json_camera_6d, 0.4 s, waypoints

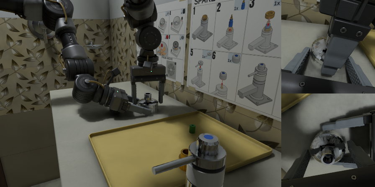R 25 24 683, 1 95 31, -98 7 -17, 81. L 13 47 687, 92 29 27, 18 29 -94, 77. Camera 264, -1 -95 -30
{"right": {"position": [0.025, 0.024, 0.683], "rotation": [0.186, 0.298, -0.936, -0.983, 0.065, -0.174], "gripper": 0.081}, "left": {"position": [0.013, 0.047, 0.687], "rotation": [0.351, -0.911, -0.216, 0.183, 0.293, -0.939], "gripper": 0.077}}

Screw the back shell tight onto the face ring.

{"right": {"position": [0.024, 0.024, 0.682], "rotation": [0.305, 0.281, -0.910, -0.952, 0.095, -0.289], "gripper": 0.080}, "left": {"position": [0.012, 0.048, 0.687], "rotation": [0.352, -0.910, -0.218, 0.177, 0.293, -0.940], "gripper": 0.077}}
